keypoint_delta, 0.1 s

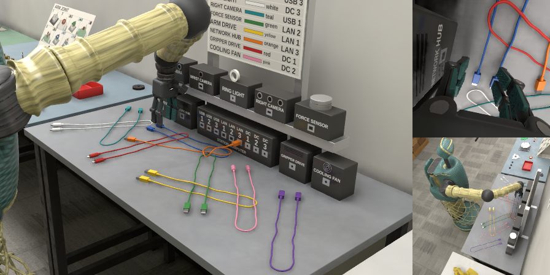R -140 704 1813, -6 100 6, -70 0 -71, 56. Camera 751, 1 39 92, 100 -1 0

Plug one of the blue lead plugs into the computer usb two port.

R501503502481500480521501520
